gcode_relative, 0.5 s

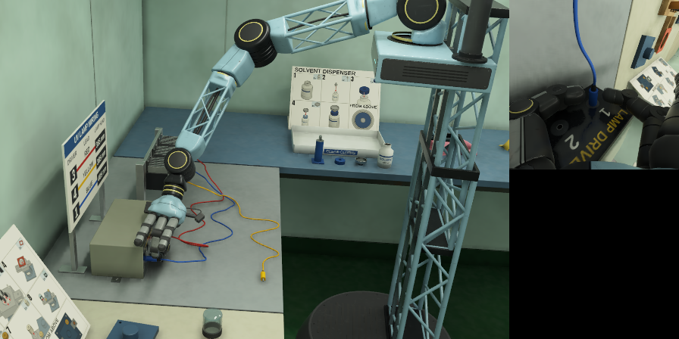R 699 504 42, 3 73 -68, -9 68 73, 23, tips 0 -25 157, 30 118 162, 0 21 160, -30 120 161. Camera 289 1747 898, 12 -91 -41, -99 -15 6

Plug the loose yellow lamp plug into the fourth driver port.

G91 G1 X-61.2 Y-30.4 Z27.3 A-6.0 B-7.2 C11.6 S25.9
M100 (index) 0.0 1.4 -0.7
M100 (ring) 0.0 2.1 -2.1
